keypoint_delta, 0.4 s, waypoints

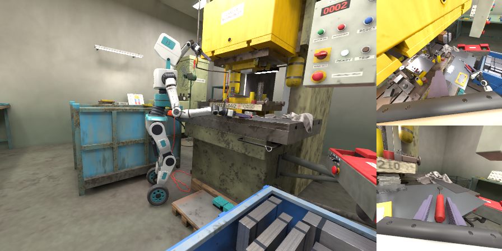R 465 98 1219, 99 14 4, 4 0 -100, 44. L 195 -410 1634, 77 61 -19, -24 0 -97, 0. Base. Camera 890, 1 16 99, 100 -4 0

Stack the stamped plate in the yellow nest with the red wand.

R501501500502500460499500540 L500500500 B500500500
